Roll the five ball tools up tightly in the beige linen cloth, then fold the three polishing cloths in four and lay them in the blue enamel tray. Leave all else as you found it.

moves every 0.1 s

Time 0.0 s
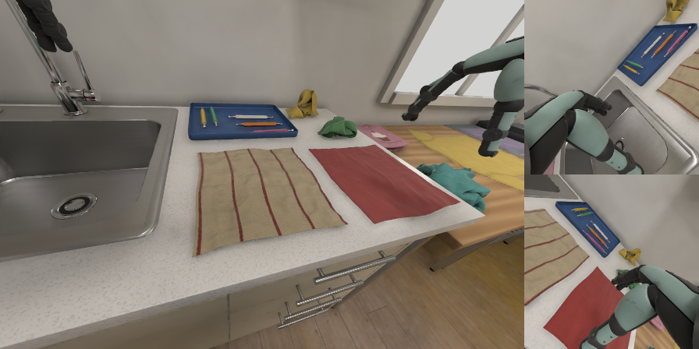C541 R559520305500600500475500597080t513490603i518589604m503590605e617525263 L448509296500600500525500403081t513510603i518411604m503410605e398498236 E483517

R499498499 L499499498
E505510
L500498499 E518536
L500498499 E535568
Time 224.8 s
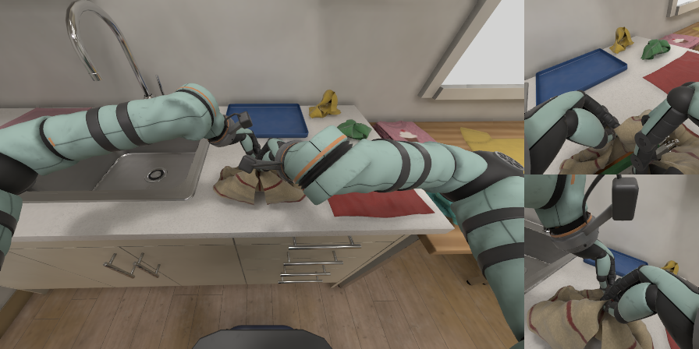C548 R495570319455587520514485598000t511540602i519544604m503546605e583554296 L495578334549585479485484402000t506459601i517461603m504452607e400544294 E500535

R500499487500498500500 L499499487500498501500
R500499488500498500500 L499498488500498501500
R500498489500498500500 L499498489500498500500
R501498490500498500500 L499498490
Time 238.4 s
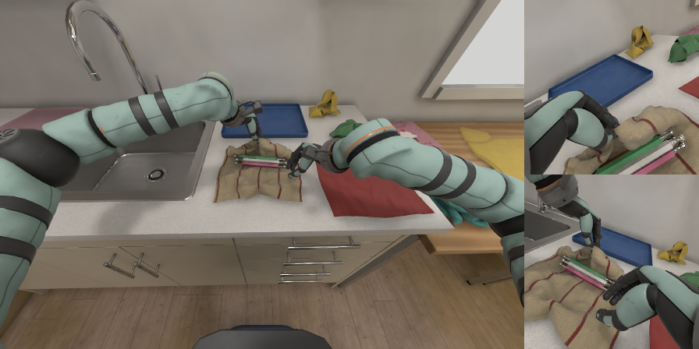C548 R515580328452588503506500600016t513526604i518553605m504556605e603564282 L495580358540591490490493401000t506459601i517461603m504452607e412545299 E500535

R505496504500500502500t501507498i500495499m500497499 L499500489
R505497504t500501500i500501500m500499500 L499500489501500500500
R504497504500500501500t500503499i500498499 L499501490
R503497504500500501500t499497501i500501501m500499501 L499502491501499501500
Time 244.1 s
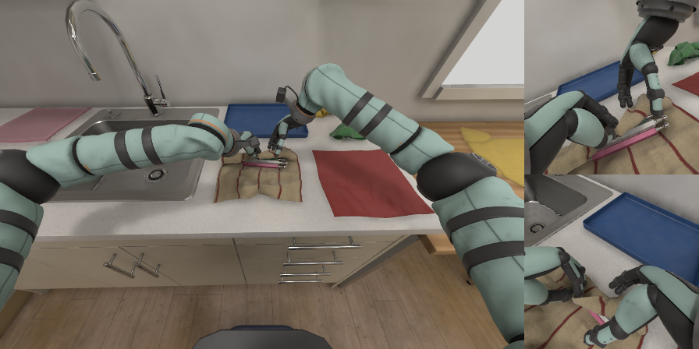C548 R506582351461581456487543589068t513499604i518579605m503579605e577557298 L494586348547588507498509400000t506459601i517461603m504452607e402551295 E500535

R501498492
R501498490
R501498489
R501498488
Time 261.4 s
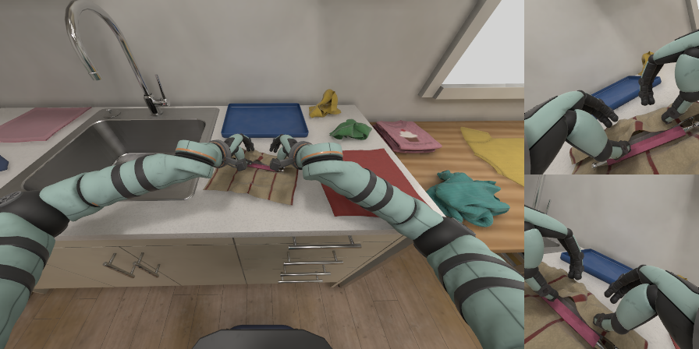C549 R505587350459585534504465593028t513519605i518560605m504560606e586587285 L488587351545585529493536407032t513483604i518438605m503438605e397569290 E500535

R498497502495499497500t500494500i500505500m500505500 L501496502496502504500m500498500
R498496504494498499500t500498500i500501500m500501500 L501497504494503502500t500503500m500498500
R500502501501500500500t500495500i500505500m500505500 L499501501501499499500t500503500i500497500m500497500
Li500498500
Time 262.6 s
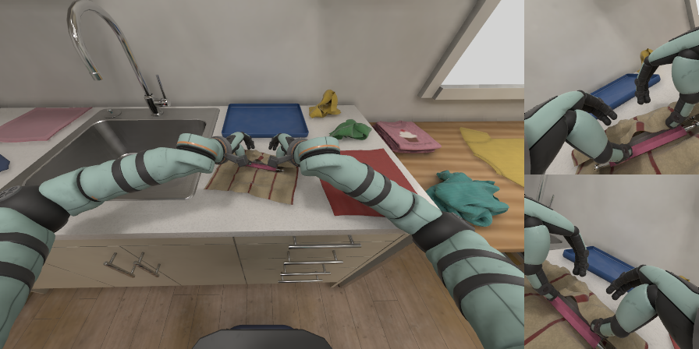C548 R505587351461587531502467594042t512512605i518567605m503567606e585585287 L488587352543586527492534406041t512487604i518434605m503433605e398567292 E500535

hold
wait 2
R501494499e495503497 L501494499e503506497
R501484499e488503491 L501484499501500500500e507509493
R500476498501500500500e483498487 L501476498e511505490
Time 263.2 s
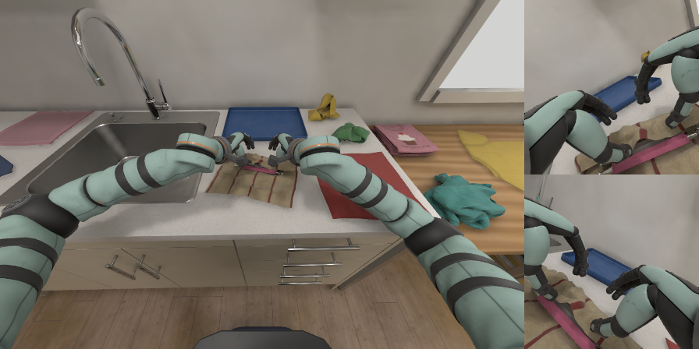C548 R505587352461587531502467595042t512512605i518567605m503567606e582588286 L488586352543586527492534406041t512487604i518434605m503433605e399571290 E500535

R500473496e482494486 L500473496e513501489
R500475496e482493487 L500475497e514500489
R500482499e482494486 L500482500e514500490
R500491502499500500500e482498486 L501491501e513503489
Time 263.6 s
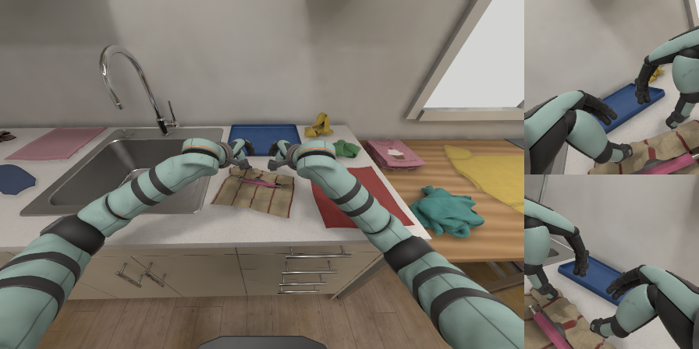C545 R505588358461586532502467594042t512512605i518567605m503567606e575597287 L488588359543586528492534406041t512487604i518434605m503433605e404583293 E500535

R500499502e485505490 L500499501499500500500e511509493
R500501500e492507496 L500501500e506509498
hold
R500497499
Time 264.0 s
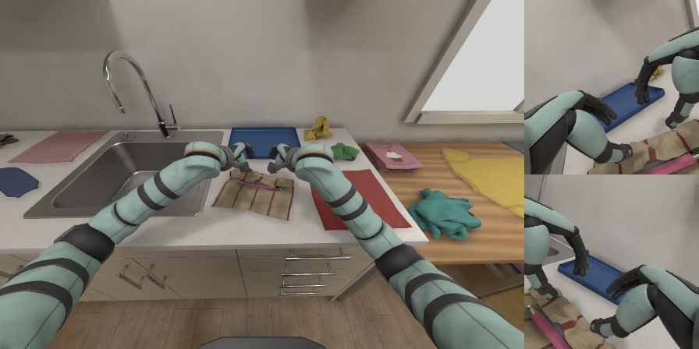C544 R505591360461587531502468595042t512512605i518567605m503567606e571602285 L488590360543586526492533406041t512487604i518434605m503433605e407588291 E500535

hold
Re503496502
Re515486506
R500498499e524475511
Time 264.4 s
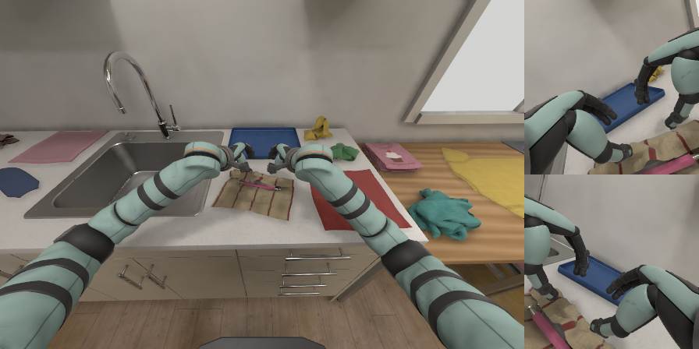C544 R505591360461587531502467594042t512512605i518567605m503567606e574599287 L488590360543586527492533406041t512487604i518434605m503433605e407588292 E500535

Re526470512
Re522471510
R501498499 L500498499
hold
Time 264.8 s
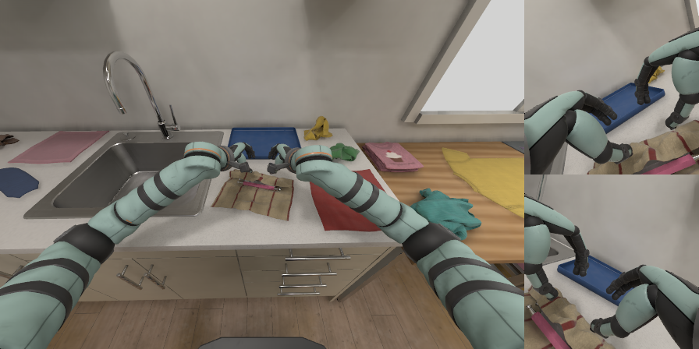C544 R505591360461587531502467594042t512512605i518567605m503567606e582589290 L488590360543586527492533406041t512487604i518434605m503433605e407588292 E500535

hold
hold
Le499496501
Le492485504
Le487474507
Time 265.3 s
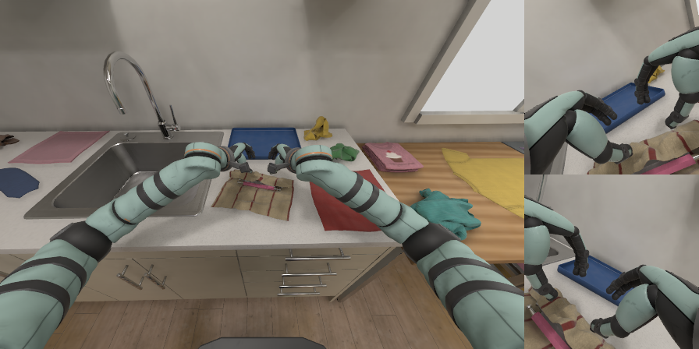C544 R505591360461587531502467595042t512512605i518567605m503567606e582589290 L488591361543586527492533406041t512487604i518434605m503433605e405585292 E500535

Le487470507
Le492477505
hold
hold
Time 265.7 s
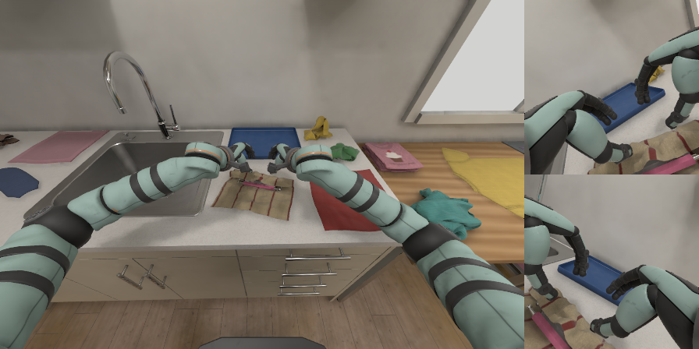C544 R505591360461587531502467595042t512512605i518567605m503567606e582589290 L488590360543586527492533406041t512487604i518434605m503433605e401576294 E500535

hold
Re503494502
Re509483505
Re513473507
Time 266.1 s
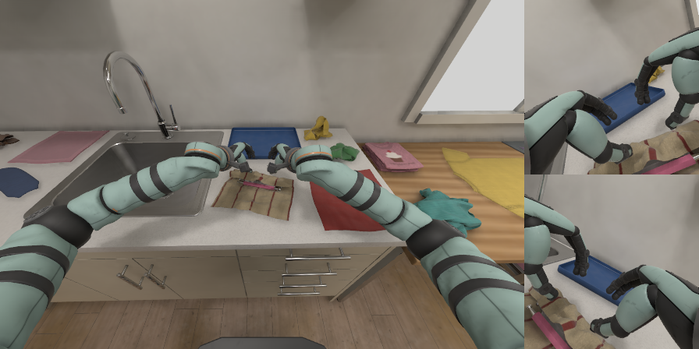C544 R505591360461587531502467594042t512512605i518567605m503567606e584585291 L488590360543586527492533406041t512487604i518434605m503433605e401576294 E500535

Re513469508
Re509475506
hold
hold
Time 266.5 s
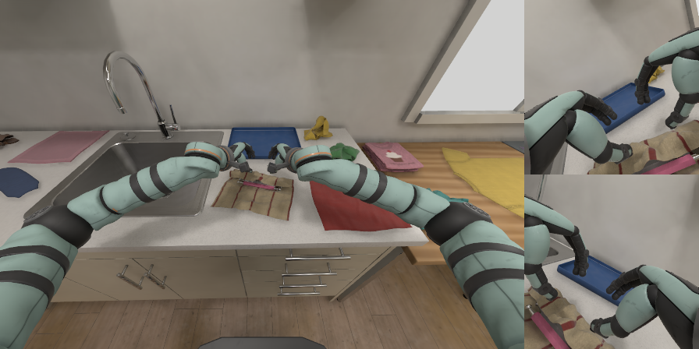C544 R505591360461587531502467594042t512512605i518567605m503567606e588576293 L488590360543586527492533406041t512487604i518434605m503433605e401576294 E500535

hold
R500499499499501500500t500498500i500502500m500502500 L500499499500501501500t500503500i500497500m500497500
R499500499498501500500 L500500500499502501500m500498500
R498501499497501500500t500496500i500504500m500504500 L500502501497503501500t500505500i500495500m500496500
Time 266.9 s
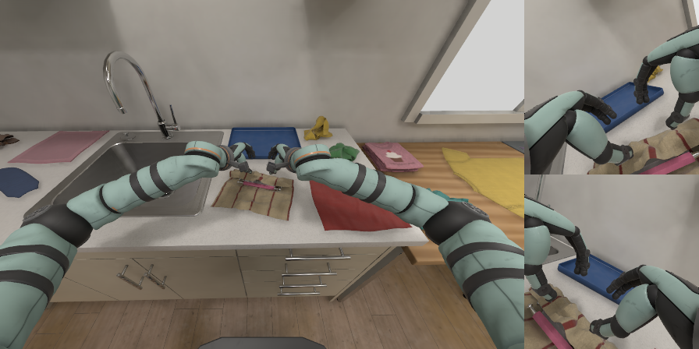C544 R505591360461587529503470595045t512510605i518568605m503569606e588576294 L488591361543587525489532406046t512490604i518431605m503431605e401576294 E500535

R498502499496501499500t500498500i500502500m500502500 L501503501495505502500t500502500i500498500m500498500
R498504499494502499500t500495500i500505500m500505500 L501504502494507503500t500505500i500495500m500495500
R497505499494502499500t500498500i500502500m500502500 L501504502494507503500t500502500i500498500m500498500
R497506500493502499500t500494500i500505500m500505500 L500505502494508503500t501506500i500495500m500495500
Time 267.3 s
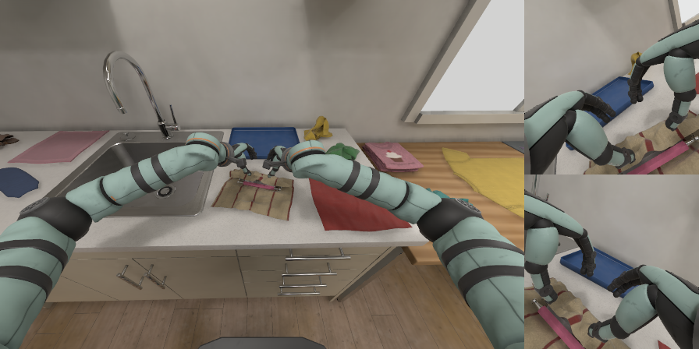C544 R504594360463590522505478597053t512507605i518572605m503572606e585575295 L488594362541591512478522405054t512494604i518427605m503428605e402572296 E500535

R497506500492502499500t500497500i500503500m500503500 L500507503493509504500t501502500i500498500m500498500
R497506500493502499500t500494500i500506500m500506500 L501507503493508504500t500506500i500495500m500494500
R497507499493503499500t500497500i500503500m500503500 L501507502494508503500t500502500i500498500m500498500
R498507499493503498500t500494500i500505500m500505500 L501507502494507503500t500506500i500494500m500494500
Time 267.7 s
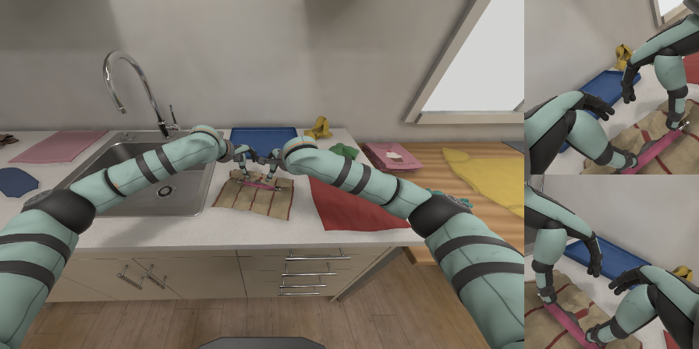C544 R502597360465592514509488599063t512502605i518578606m503578606e582574297 L488597363537593499467513407063t513498604i518423605m503423605e404569298 E500535

R498507499494502499500 L501507502494506503500t500503500i500498500m500498500
R498506499496501500500t501495500i500505500m500505500 L500507501496505502500t500506500i500494500m500494500
R500506500497501499500 L501507500497504501500t500502500i500498500m500497500
R500506499497500499500t500498500 L501506499498502501500t500503500i500497500m500497500
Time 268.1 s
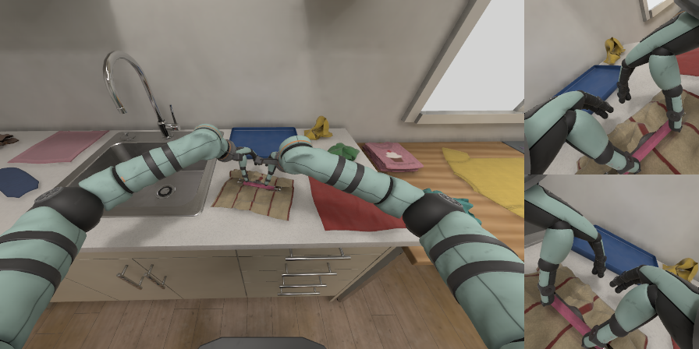C544 R502602360466594507511496599075t513495605i518583606m503583606e579574298 L489602363533594489459504409073t513504604i518418606m503418605e407569299 E500535

R500506499 L500506499499500501500t500501500i500499500
R500506499499500500500 L500506499499500501500
R500506499m500501500 L500506499499501501500i500501500
R500506499499499501500t500504501i500498501m500499500 L500506499
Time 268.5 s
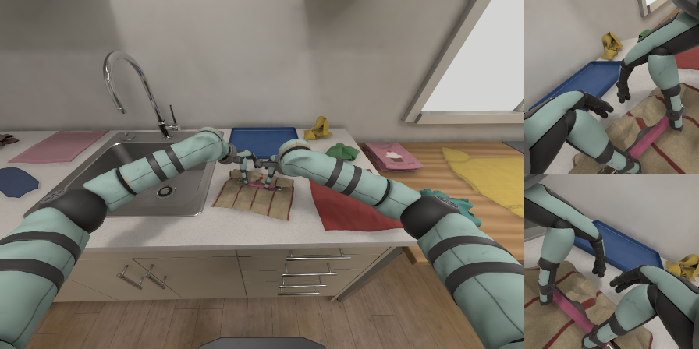C544 R502605360466594505510498599076t513495605i518584606m503584606e579576297 L488605363532594487458502409075t512505604i518417606m503417605e408570299 E500535

R500506499t500501500i500499500m500499500 L501506499499500500500i499500500
R500506499499500500500t500503501i500498501 L501505499
R500505499t500499499i500501499 L500505499t500499500
R500504499t500501500i499500500 L500504499t500495501i500503500m500502500
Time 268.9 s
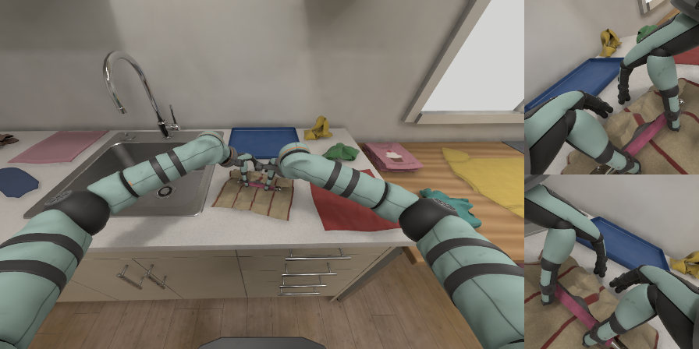C544 R502608360466594504510499600072t513497605i518582606m503583606e579577297 L489608363532594487458501409075t513504605i517417606m503417605e409572299 E500535

R500503499t500507501i499495501m500497500 L500503498t500499500i501502500m500501500
R501502499t500500499i500501499m500499500 L500503498t500497500m500502500
R501502499i501504498 L500503499t500501500m500501500
R500502499i501505498
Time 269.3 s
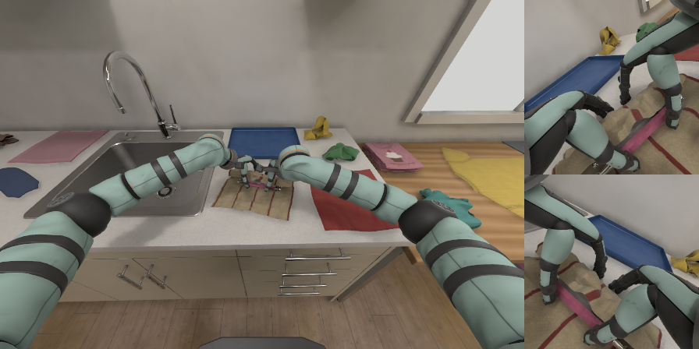C544 R502610360466594504510499600068t513499605i517578607m503581606e579579297 L489610363532594487458501409070t513502605i518419606m503419605e409573299 E500535

Ri500504498e500498501 L500500499t500501500
Ri500504498
Ri500504498
Rt500506501i500506499m500499500
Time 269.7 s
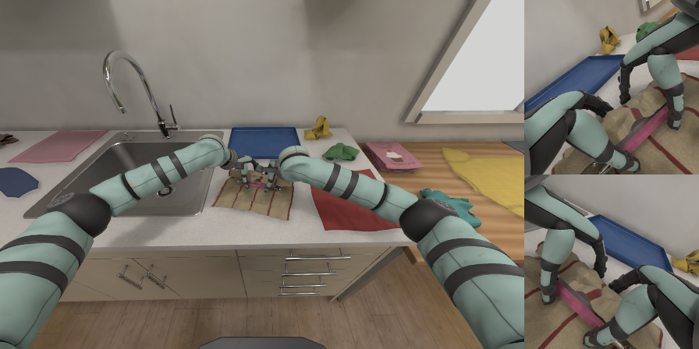C544 R502610360466594504510499600070t513497604i517579607m503581606e579578297 L488610363532594487458501409071t513503605i518419606m503419605e409573299 E500535

Rt500510501i500503499m500498500
Rt500501500i500504498 Lt500499500i500502500m500502500
R500499498i500499499 Lt500498500m500501500
Rt500498500i500497500m500497500 Lt500493501i499504501m500503500
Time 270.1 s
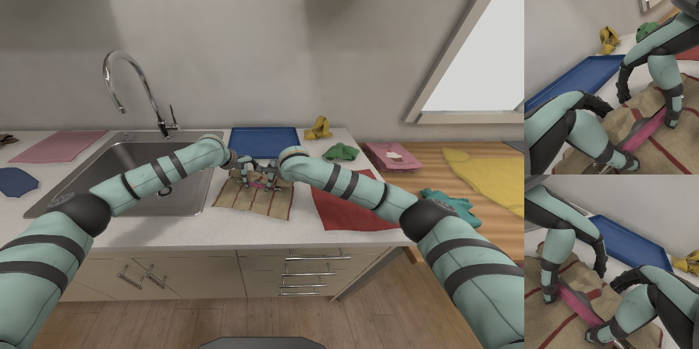C544 R502610360466594504510499600068t513501605i518582605m503580606e579578297 L488610363532594487458501409068t513501605i518421606m503420605e409573299 E500535

R501499498501500500500i500496500 L499498498t500497500i500502500m500503500
R501499497t500502500i500499500m500500499 L499498498501500500500t500498500i500502500m500502500
Rt500508500i500497500m500499500 L499499498t500502499i500499499m500502500
R500498498t500514500i500493501m500497500 L499499497t500499499i500503499m500505500
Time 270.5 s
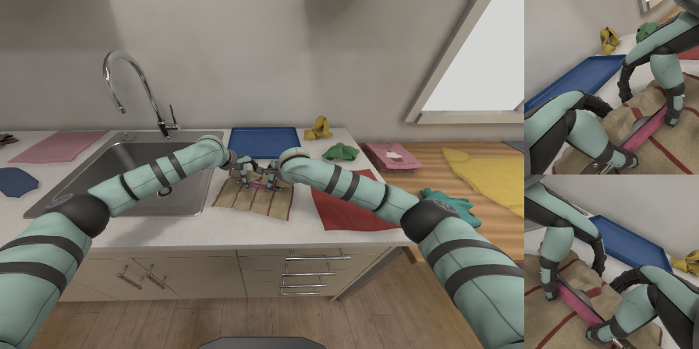C544 R502610359466594505510498600060t513505605i517578606m503579605e579578296 L488610363532594487458502409064t513499605i518422605m503423605e408573299 E500535

R500498497501501500500t501517499i500489501m500494500 Lt500497500
Ri500491500m500494500 L499498498501499500500t500496500i500505500m500505500
Rt500506499m500494500 Lt500498500i500502500m501500500
Rt500501500i500497499m500495500 L500499498t500495500i500504500m500501500
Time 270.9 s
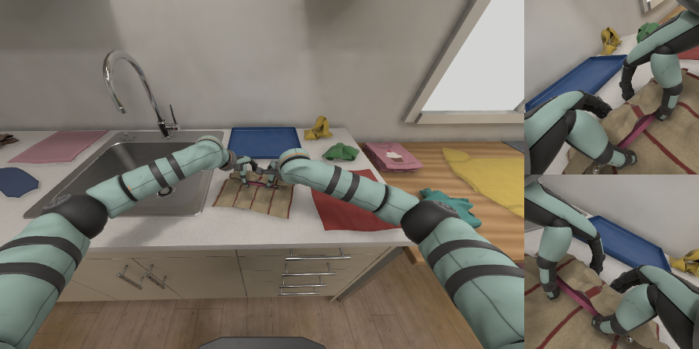C544 R502610359466594506511497599041t513517604i518570606m504571605e580578296 L488610363532594488459503409055t513495605i518427605m504427605e408573298 E500535

R501499498t500502500i500496499m500495500 Lt500499500i500502500m500502500
Rt500503499i500496499 Lt500497500i500503500m500502500
R500499499m500497500 Lt500491500i500507500m500504500
Rt499502500m500497500 Lt500499500i500499500m500501500
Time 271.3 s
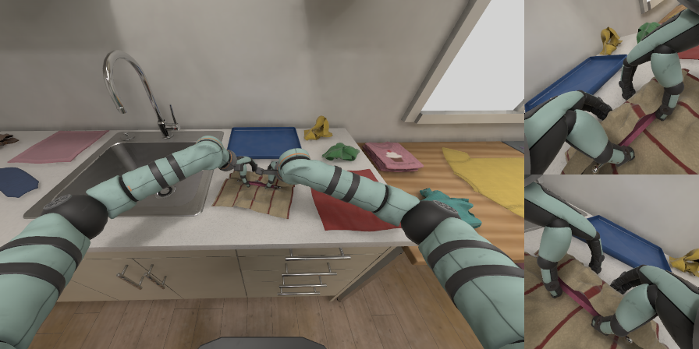C544 R502610359466594506511497599040t514516604i518568605m504568605e580578296 L488610363532594488459503409048t513491605i518431605m504429605e408573298 E500535

Rt499501500i500498500m500498500 Li500498500
Lm500499500
hold
Rt500501500i500499500
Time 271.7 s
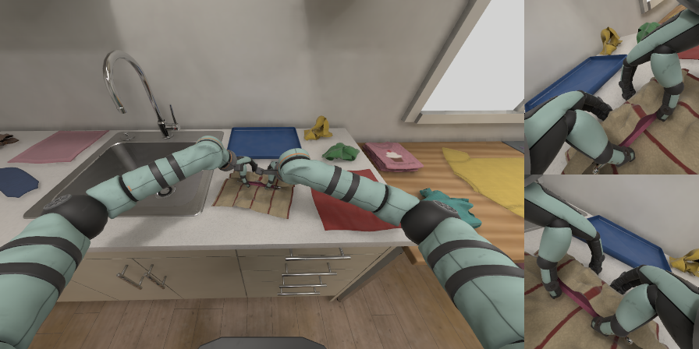C544 R502610359466594506511497599040t513515604i518568605m504568605e580578296 L488610363532594488459503409050t513492605i518430605m504429605e408573298 E500535

hold
hold
hold
Ri500500501m500499500 L500498498t500499500i500501500
R500498498501499500500t500499500i500500501 L499498498501499499500t500495500i500504500m500502500
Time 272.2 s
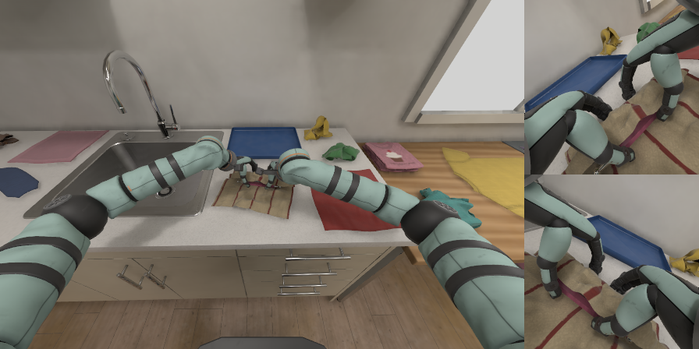C544 R502610359466594506511497599040t513515604i518568605m504567605e580578296 L488610363532594488459503409050t513492605i518430605m504429605e407573298 E500535

R500498498502499500500t500498500i500499500m500500499 L499498497502498499500t500498500i500502500
R500498499502499500500i500498499m500499500 L499498496502498499500t500497500i500503500
R501498499502499500500 L499498497502497499500t500491499i500506500m500504500e497498499
R501498498503499500500i500498500m500499500 L499497497502497499500t500499500i500501500m500501500
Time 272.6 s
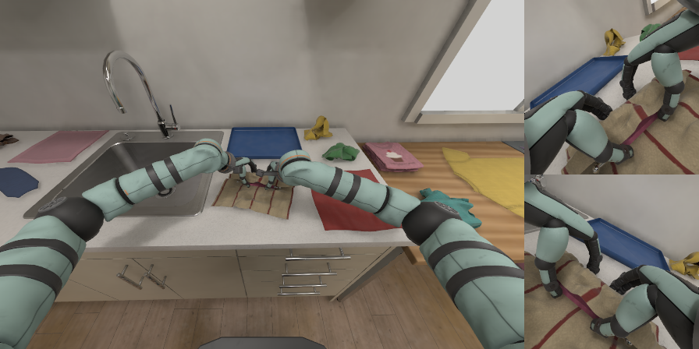C544 R502610359466594508509494599041t513513604i518566605m504567605e581579296 L487610362534594492462506408042t513487605i518434605m504432605e405574297 E500535

R501498498503500500500m500499500 L499497498503498499500t500495500i500504500m500503500
R501498498504501500500i500500501 L499498498503499499500t500502500i500501500
R500497497504501499500t500505500i500497500m500499500 L499498497504499499500t500501500i500501500
R500497497504501499500t500508499i500495499m500498499 L500498497504498498500
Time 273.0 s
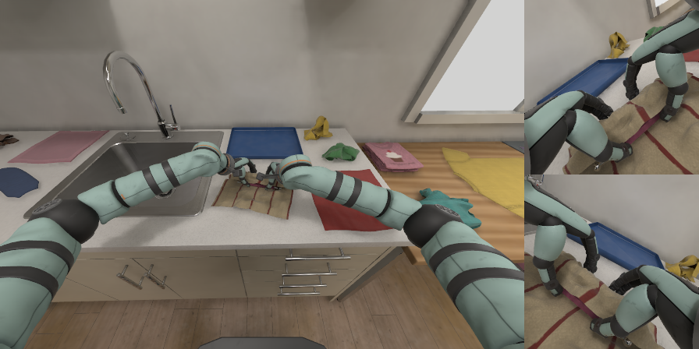C544 R502610358466593513509490599041t513513604i518566606m504566605e581580295 L487610362535593497464510407039t513486605i518435605m504434605e403575296 E500535

R500498497504501500500m500497499 L500498498503498498500
R500499498503501500500t500506499m500497500 L500498498502499499500
R501499498t500503500i500498500m500498500 L500499498501500500500
hold
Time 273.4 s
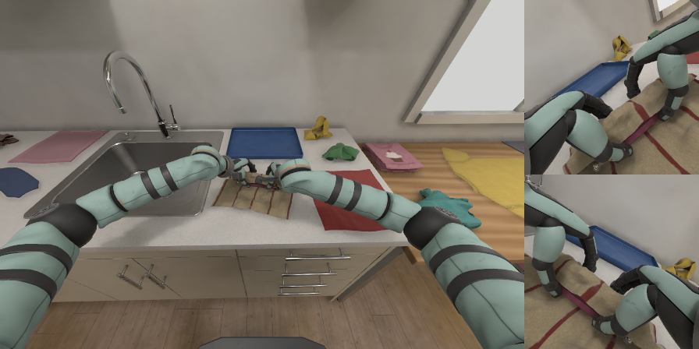C544 R502609358467593518511485598035t513516604i518564605m504565605e581581295 L487610361537593501466515407040t513487605i518435605m504435605e403576295 E500535

R500499499
Rt499502500
Rt499501500m500499500 L500498499
Ri500499500
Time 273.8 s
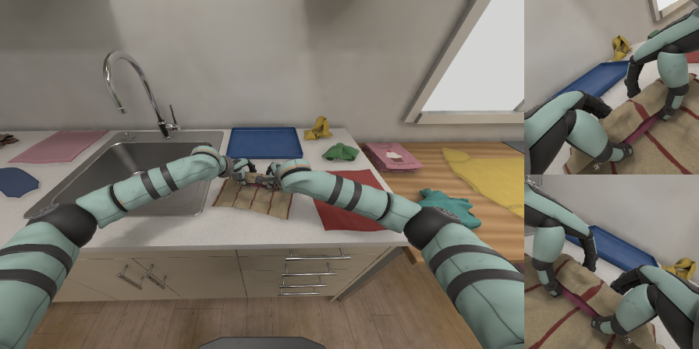C544 R502610358467593518511485598036t513516604i518564605m504565605e581581294 L487610361537593501466515407039t513487605i518435605m504435605e403576295 E500535

hold
Rt500501500
hold
hold
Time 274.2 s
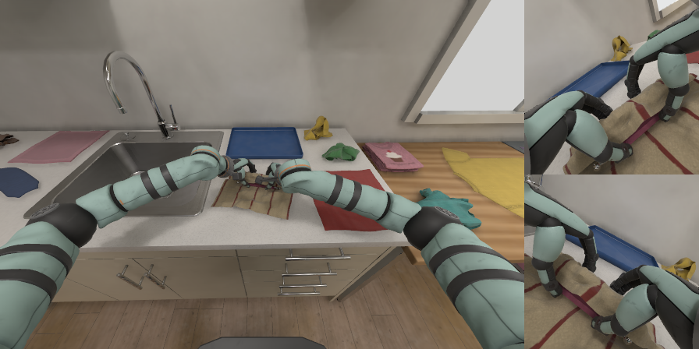C544 R502610358467593518511485598037t513515605i518564605m504565605e581581294 L487610361537593501466515407039t513487605i518435605m504435605e403576295 E500535

hold
hold
hold
Rt499501500 Lt500502500i500498500m500498500
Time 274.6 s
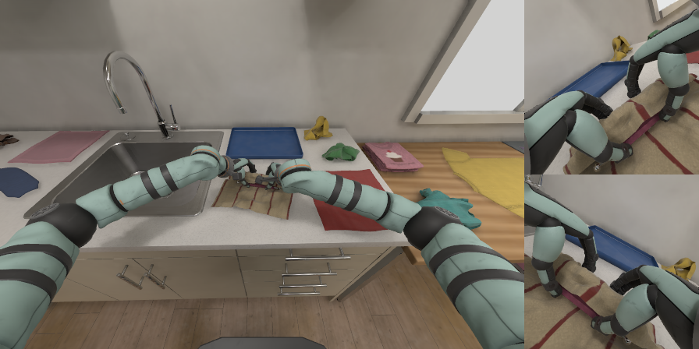C544 R502609358467593518511485598037t513515605i518564605m504565605e581581295 L487610361537593501466515407040t513487605i518435605m504435605e403576295 E500535

L500499499499499500500t500503500i500497500m500497500
L500499499498499501500t500504500i500496500m500496500
L501498498498499501500t500502500m500498500
Rt500501500 L501498498497499501500t500504500i500496500m500496500
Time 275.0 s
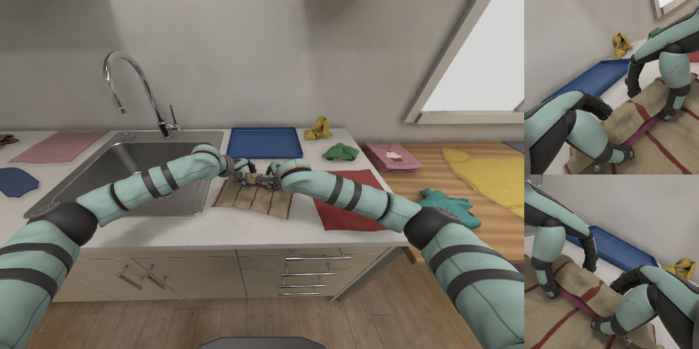C544 R502609358467593518511485598037t513515605i518564605m504565605e581581294 L487610361536593500467513406046t513490605i518432605m504431605e403575296 E500535

L501498499496499502500t500502500i500498500m500498500
L501497499496500502500t500504500i500497500m500496500
L501497499495502502500m500498500
L502497500493503502500t500503500i500497500m500497500
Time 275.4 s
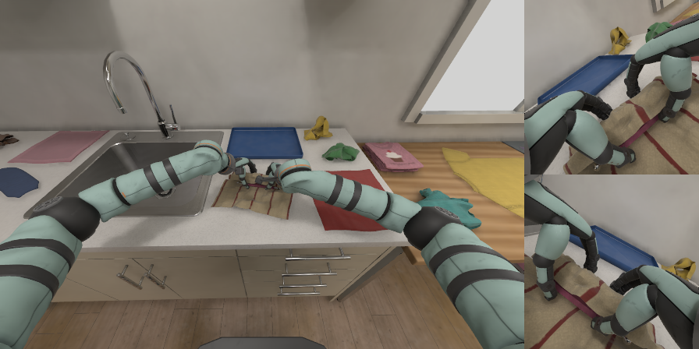C544 R502609358467593518511485598037t513515605i518564605m504565605e581581294 L487610361534594493467505406053t513494605i518428605m504427605e405573297 E500535

L502497500493503503500t500502500i500497500
L502496500493503503500t500502500m500498500
L502496500492503503500t500502500i500498500m500498500
L502496500492503503500
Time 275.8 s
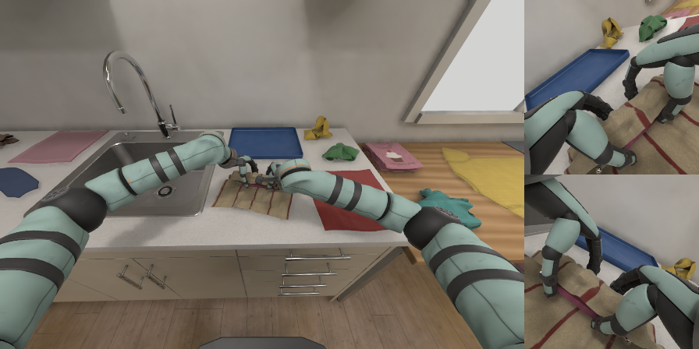C544 R502609358467593518511485598037t513515605i518564605m504565605e581581294 L488609361529594480462492408058t513496605i518425605m504425605e409569300 E500535

L502496500492503503500t500502500i500499500
L502496500493503503500t500501500m500499500
L502496500493503502500t500501500i500499500m500499500
L501497500493502502500t500501500
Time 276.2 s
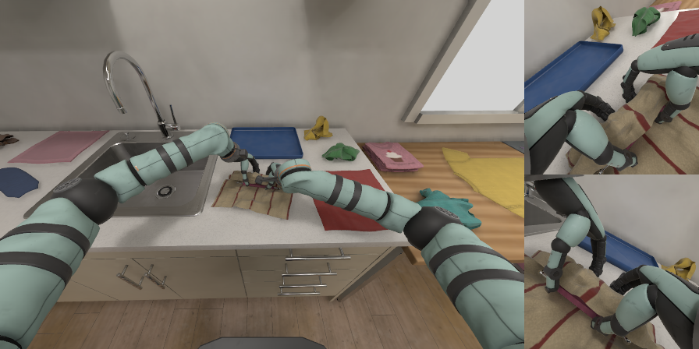C544 R502609358467593518511485598037t513515605i518564605m504565605e581581294 L488608361524592468459480411061t513497605i518424605m504424605e415566303 E500535

L501497500495502502500i500501500
L501498500497502502500t500496500i500504500m500502500
L501498501498501501500t500499500i500502500
L500498501498500501500t500498500i500502500
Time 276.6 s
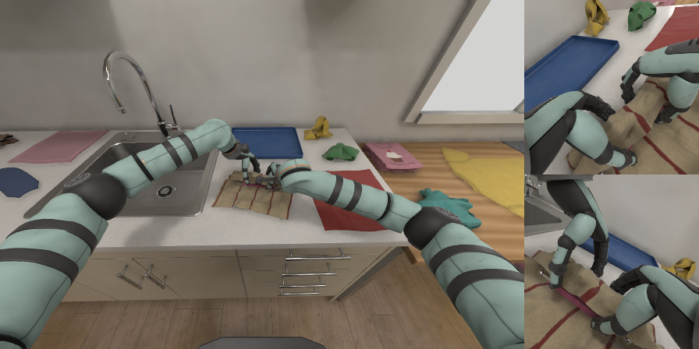C544 R502609358467593518511485598037t513515605i518564605m504565605e581581294 L489607362520590462457473414057t513496605i518426605m504425605e419565304 E500535

L499499501t500493500i500505500m500503500
L500500501499501500500t500500499i500501500m500501500
L500500501498501500500t500496500i500504500m500502500
L500500499501500500500t500499500i499500500m500502500
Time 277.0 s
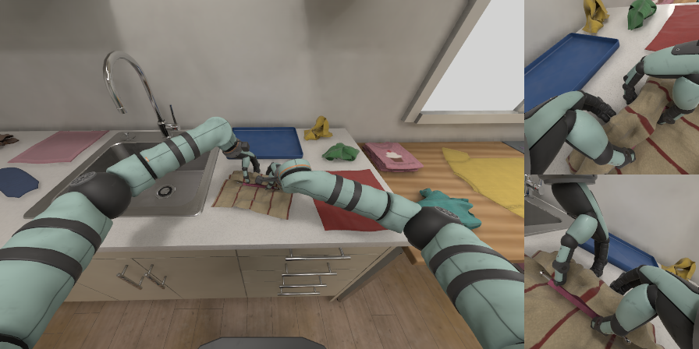C544 R502609358467593518511485598037t513515605i518564605m504565605e581581294 L488608363520589459456470415052t513493604i518429605m504427605e421565305 E500535

L499500498504498499500t500496500i500503500
L498500498505498498500t500499500i501500500m500502500
L498500497506498498500t500497500i500503500
L498500497505498498500t500499500i499500500m500502500
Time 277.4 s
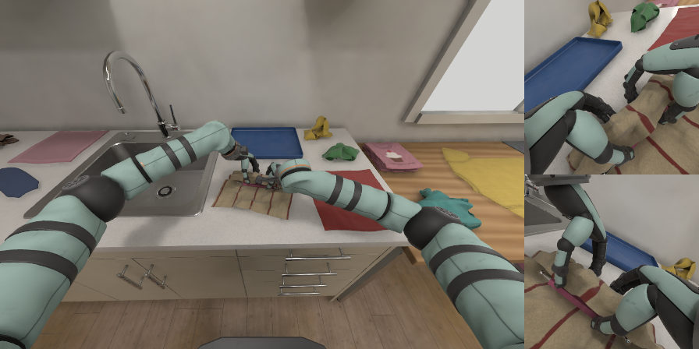C544 R502609358467593518511485598037t513515605i518564605m504565605e581581294 L488609362523591466458478412048t513490604i518431605m504429605e416566303 E500535

L499499498504498498500i500501500m500503500
L500499498504498499500m500502500
L499500498504499499500t500499500m500502500
L499500498503499499500t500496500i500503500
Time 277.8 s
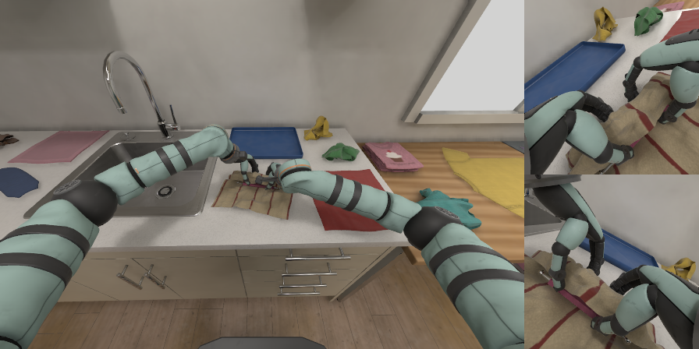C544 R502609358467593518511485598037t513515605i518564605m504565605e581581294 L488609362525593473460484410045t513489604i518432605m504432605e413568302 E500535

L499499498502499499500t500498500i500502500m500503500
Lt500496500i500503500m500502500
L500499497t500491499i500506499m500504499
L500499497t501485498i499510499m500505499
